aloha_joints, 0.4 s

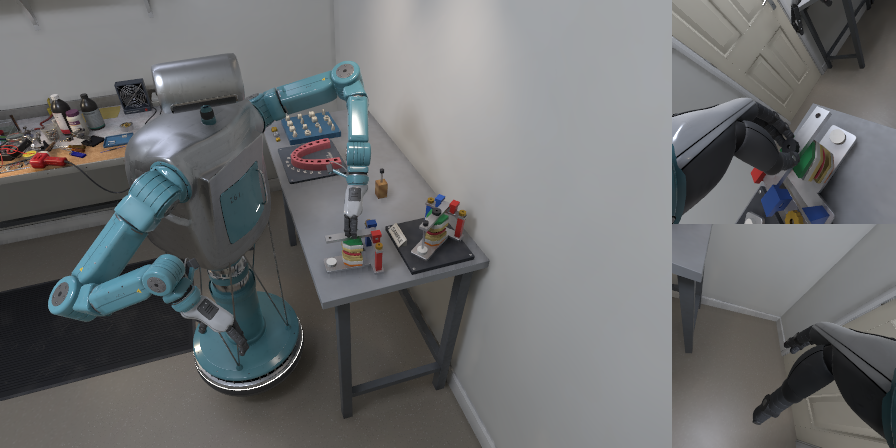R joints -26 48 44 144 58 -86 19, 317 -395 111, -9 0 -100, 100 0 -9, 96, tips 15 -12 123, 21 106 124, 4 106 125. L joints 119 32 -122 108 105 -29 -6, 473 50 139, 0 0 -100, -32 95 0, 19, tips 16 -30 124, 24 -64 125, 6 -64 125. Torso joints 268. Base. Camera 828 -822 963, -32 69 -65, 92 39 -4
[2.085, 0.561, -2.131, 1.880, 1.835, -0.499, -0.107, 0.20, 0.016, -0.030, 0.124, 0.024, -0.064, 0.125, 0.006, -0.064, 0.125, -0.462, 0.829, 0.769, 2.512, 1.013, -1.503, 0.326, 1.00, 0.015, -0.012, 0.123, 0.021, 0.106, 0.124, 0.004, 0.106, 0.125, 0.268, 0.000, 0.000, 0.000]

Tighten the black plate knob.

[1.932, 0.590, -1.946, 1.762, 2.041, -0.703, -0.581, 0.05, 0.016, -0.044, 0.120, 0.023, -0.058, 0.123, 0.006, -0.056, 0.122, -0.461, 0.831, 0.771, 2.513, 1.015, -1.505, 0.328, 1.00, 0.015, -0.012, 0.123, 0.021, 0.106, 0.124, 0.004, 0.106, 0.125, 0.268, 0.000, 0.000, 0.000]
